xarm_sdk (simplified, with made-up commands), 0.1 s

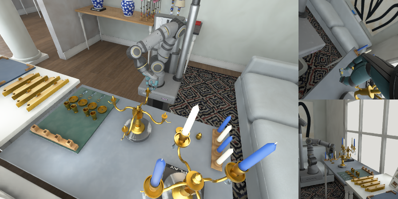R 318 33 146, 10 1 -99, -8 100 0, 12, tips 12 22 105, 13 57 106, 5 37 56. Base. Camera 916 200 656, -69 -20 -70, -34 94 7
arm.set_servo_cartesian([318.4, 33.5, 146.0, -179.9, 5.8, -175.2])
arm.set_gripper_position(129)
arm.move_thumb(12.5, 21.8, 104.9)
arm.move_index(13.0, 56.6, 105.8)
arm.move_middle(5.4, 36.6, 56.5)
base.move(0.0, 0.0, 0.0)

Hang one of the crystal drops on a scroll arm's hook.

arm.set_servo_cartesian([323.5, 33.9, 127.1, -179.9, 5.9, -175.2])
arm.set_gripper_position(4)
arm.move_thumb(13.6, 28.0, 103.8)
arm.move_index(13.7, 50.3, 104.5)
arm.move_middle(5.4, 36.6, 56.6)
base.move(0.0, 0.2, 0.0)
